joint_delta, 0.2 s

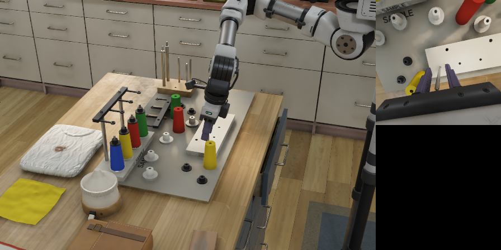R joints 16 103 -100 118 -95 78 100, 607 283 80, 19 -1 -98, 4 -100 1, 33. Torso joints 622. Base. Camera 234 1516 897, 28 -80 -52, -95 -33 -1

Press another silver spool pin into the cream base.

R512531549498551526480500 B500500500
